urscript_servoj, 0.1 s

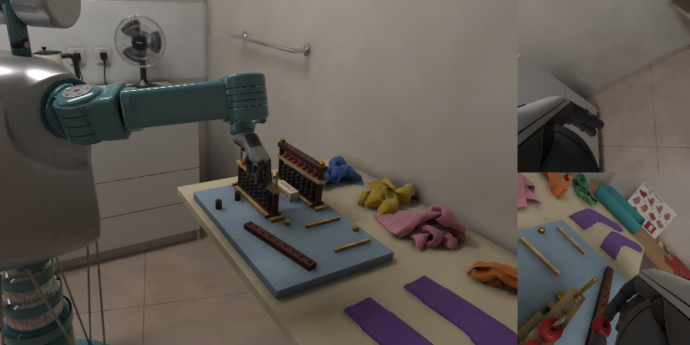R joints 115 53 -117 106 84 -108 163, 447 -383 924, 1 0 -100, -39 -92 0, 9, tips 17 30 106, 18 63 108, 7 43 68. L joints -24 45 20 144 39 -80 26, 317 345 825, -14 0 -99, -99 0 14, 96, tips 15 12 123, 21 -106 124, 4 -106 125. Torso joints 260. Base. Camera -330 -959 1385, 74 54 -40, 61 -79 4
servoj([2.0017, 0.9258, -2.0450, 1.8436, 1.4631, -1.8930, 2.8392]) # right
rq_move(232) # right
set_thumb([0.017, 0.030, 0.106]) # right
set_index([0.018, 0.063, 0.108]) # right
set_middle([0.007, 0.043, 0.068]) # right
servoj([-0.4265, 0.7891, 0.3541, 2.5062, 0.6722, -1.3956, 0.4503]) # left
rq_move(0) # left
set_thumb([0.015, 0.012, 0.123]) # left
set_index([0.021, -0.106, 0.124]) # left
set_middle([0.004, -0.106, 0.125]) # left
set_torso([0.260])
set_base([0.000, 0.000, 0.0000])

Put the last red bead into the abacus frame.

servoj([2.0821, 0.9497, -2.0866, 1.9175, 1.4245, -1.8802, 2.7258]) # right
rq_move(243) # right
set_thumb([0.018, 0.032, 0.105]) # right
set_index([0.019, 0.059, 0.106]) # right
set_middle([0.007, 0.043, 0.066]) # right
servoj([-0.4269, 0.7895, 0.3580, 2.5101, 0.6747, -1.3985, 0.4515]) # left
set_torso([0.258])
